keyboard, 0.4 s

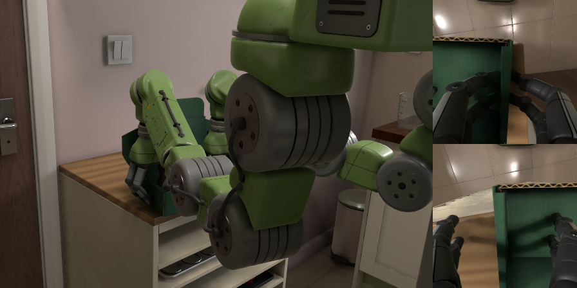R 28 439 1084, 1 100 2, -81 2 -59, 126, tips 19 -74 147, 18 74 147, -18 73 147, -18 -74 146. L -133 431 969, 0 100 1, -81 0 -59, 8, tips 19 13 144, 18 -12 144, -18 -12 144, -18 11 142. Base. Camera 1327, 1 29 96, 100 -5 0

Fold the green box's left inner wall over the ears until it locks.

R> x9 L> x8 thumb -1 -2 1 index 0 5 -1 middle 0 3 -1 ring 0 -2 1
